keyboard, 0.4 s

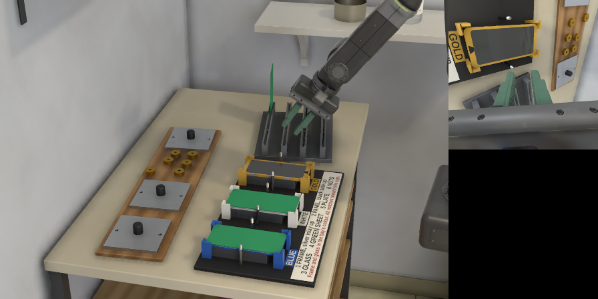R 147 796 1625, -52 84 17, -83 -54 15, 24. Base. Camera 948, -1 47 88, 100 2 0

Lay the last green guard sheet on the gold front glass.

> a9 r19 w94 k2 e1 l10
